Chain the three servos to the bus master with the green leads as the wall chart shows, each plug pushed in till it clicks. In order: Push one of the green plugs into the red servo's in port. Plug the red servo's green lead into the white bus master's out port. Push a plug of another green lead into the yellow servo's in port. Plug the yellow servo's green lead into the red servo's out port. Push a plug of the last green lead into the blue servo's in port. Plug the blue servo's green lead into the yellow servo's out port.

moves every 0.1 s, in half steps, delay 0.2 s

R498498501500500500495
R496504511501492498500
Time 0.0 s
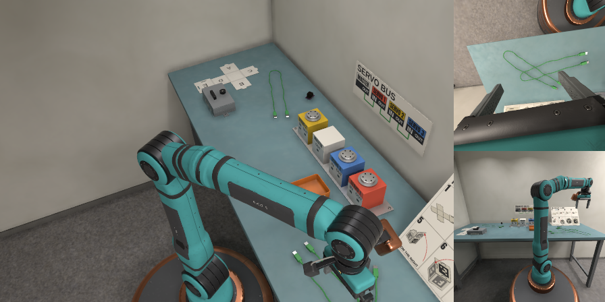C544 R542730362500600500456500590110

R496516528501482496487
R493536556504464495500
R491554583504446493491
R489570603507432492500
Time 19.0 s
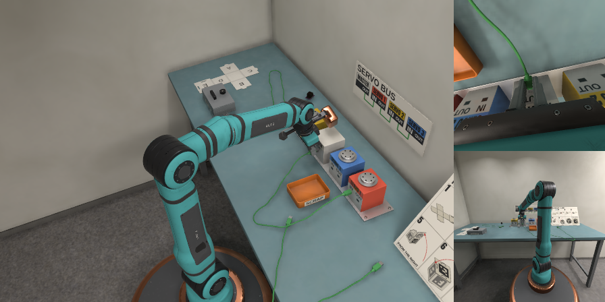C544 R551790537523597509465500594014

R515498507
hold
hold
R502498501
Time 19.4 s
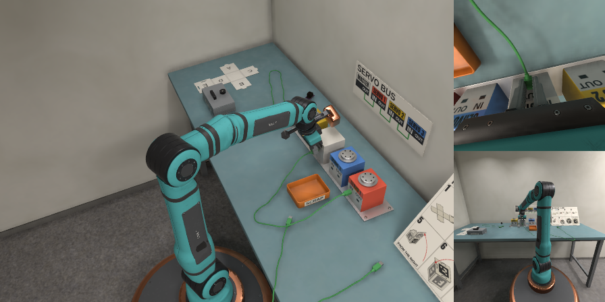C544 R553790538523597508466500594014

R498498499
R496498499
hold
hold
R498498499500498500522
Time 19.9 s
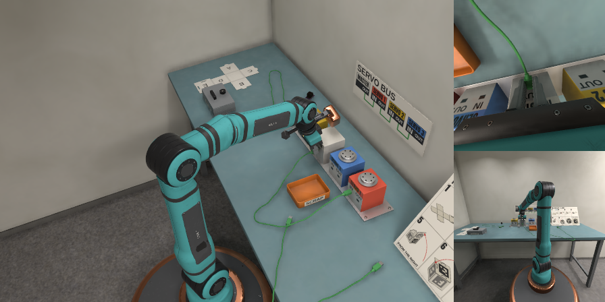C544 R553790538523597509465500594014

hold
hold
hold
hold
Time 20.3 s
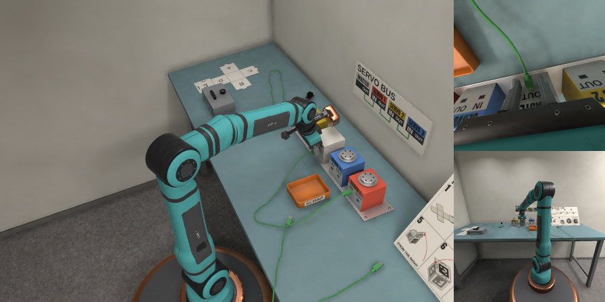C544 R552790538523597509465500594036

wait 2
R489484495
R477470487500498500500
R457450464500490500500
R442444436500482500500
R439452406500470500500
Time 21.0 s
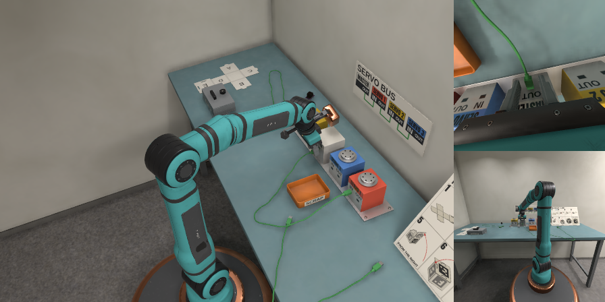C544 R551789537523597509464500593036

R440470381500462500500
R446486368500456500500
R448494363500452500500
R449496361500452500500
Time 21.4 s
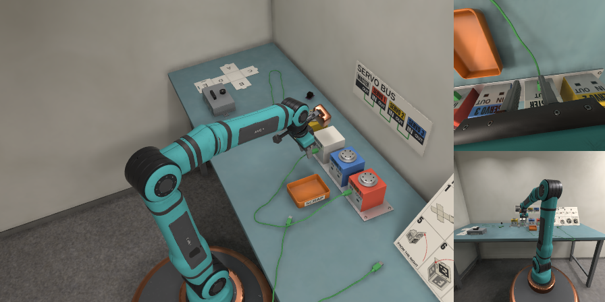C544 R542782525522597512452500588036

R447498360500452500500
R447498360500452500500
R449500361500452500500
R450510363500454500500
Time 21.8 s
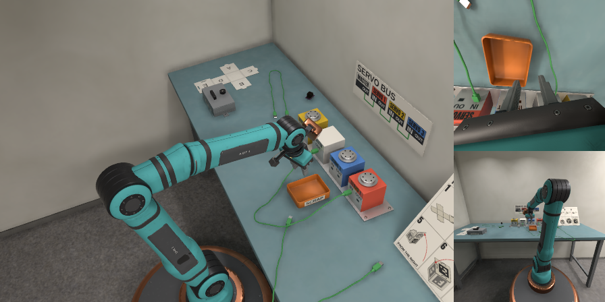C544 R534781503518597518431500572036

R453522368498456499500
R458540385498464499500
R464548405498472499500
R476548434498482499500
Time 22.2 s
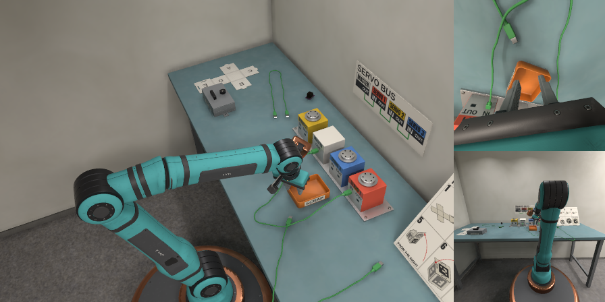C544 R526782481513596523414500551036

R484538457498488501500
R492524477
hold
hold
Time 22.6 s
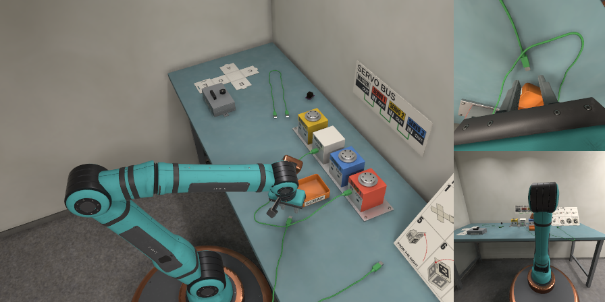C544 R521790468511596524408500539036

R498498499500500500500
R498498499
hold
hold
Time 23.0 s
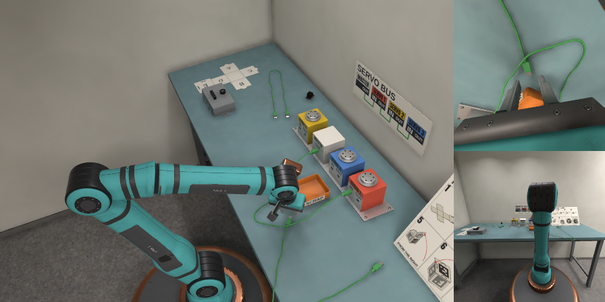C544 R521791467510597524408500538036

R500516500500500500489
R499532502
R499544502
R500544500
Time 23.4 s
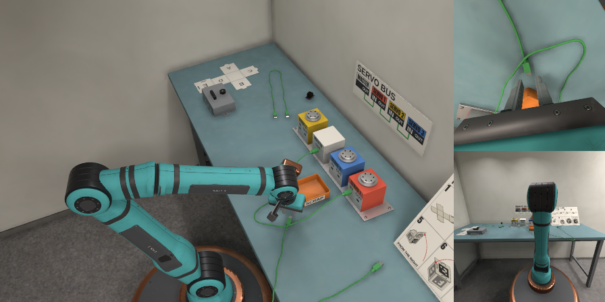C544 R521792467510597524408500538025

R499534496
R496524493
R493516488
R490508484
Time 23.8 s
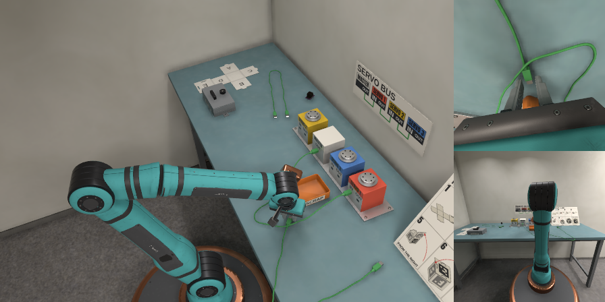C544 R521799467510597524408500538025

R493504483
R494502486
hold
hold
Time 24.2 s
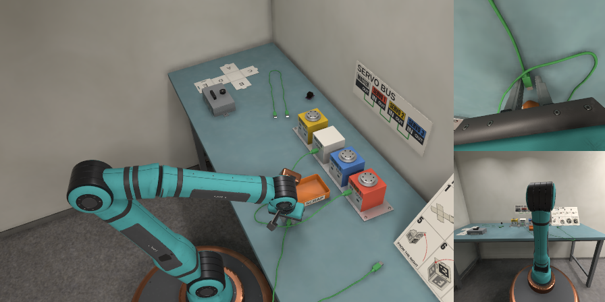C544 R520801465510597524408500538025

hold
R498498499500500500475
hold
hold
hold
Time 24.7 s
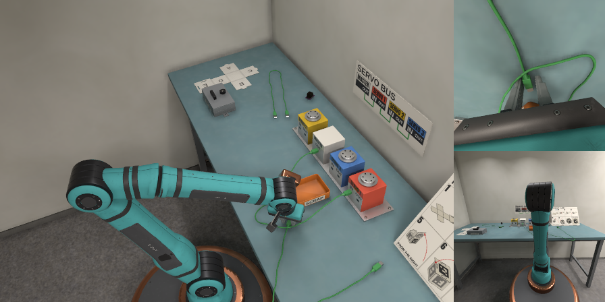C544 R520801464510597524408500538023

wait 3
R499482502500502500500
R501462511500504500500
R501432530500510500500
R501410551500516500500
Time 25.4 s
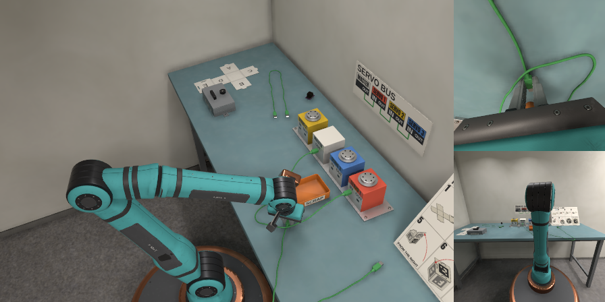C544 R520801464510597524408500538014

R503412578500522500500
R504426602500526500500
R505452619502528499500
R506474630502528499500
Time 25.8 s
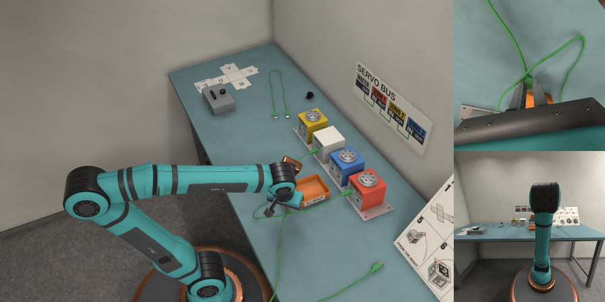C544 R520789471511597522411500545014

R505488635502526499500
R504494644502526501500
R505494648502528501500
R506496650502530501500
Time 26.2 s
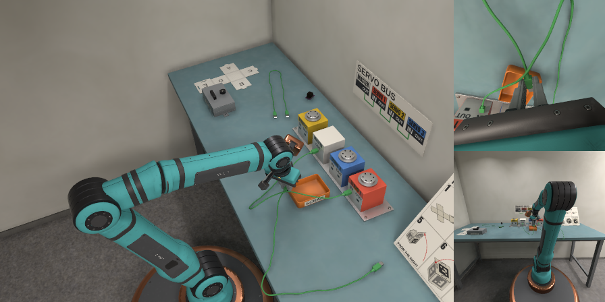C544 R521783490515597520419501559014

R506496650502530499500
R504496650502530499500
R504496650502528499500
R504494650502528501500
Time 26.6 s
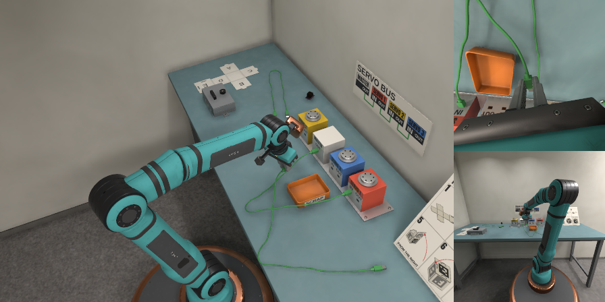C544 R523782514518597517429501571014

R504496650502528501500
R504496650502530501500
R509502647502530501500
R517510643502530501500
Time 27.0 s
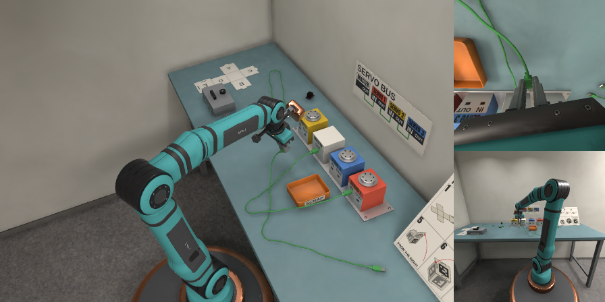C544 R523782538521597514442501581014

R529524624502528501500
R542540596500524500500
R544544562501520498500
R538538535
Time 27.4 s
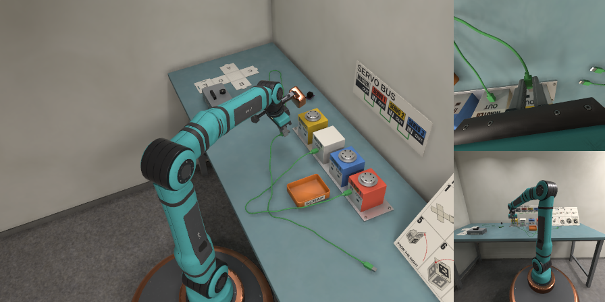C544 R526783561523597511456500590014

R525524514502508499500
hold
hold
R501498498500500500500
